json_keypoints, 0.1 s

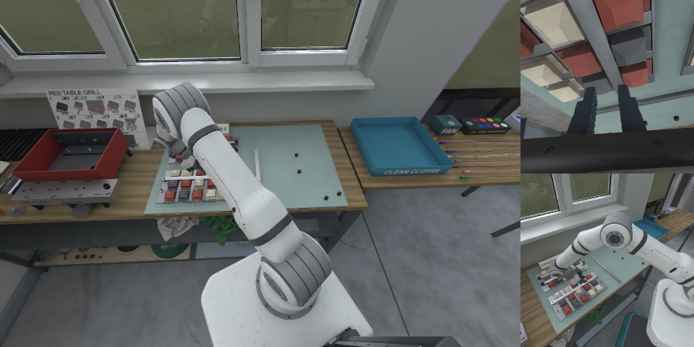R 599 49 84, -31 -49 -81, 81 -59 4, 23. Base. Head -27 52. Camera -9 116 793, 55 -28 -79, -46 -89 0
{"arm": {"points": [636.5, 107.7, 181.3, 581.7, 61.5, 82.7, 615.9, 36.4, 84.6]}, "base": [0.0, 0.0, 0.000], "head": [-0.473, 0.908]}

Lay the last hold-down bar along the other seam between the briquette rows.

{"arm": {"points": [629.1, 74.3, 194.0, 567.8, 45.1, 91.7, 604.4, 7.6, 93.9]}, "base": [-0.1, 0.0, 0.000]}
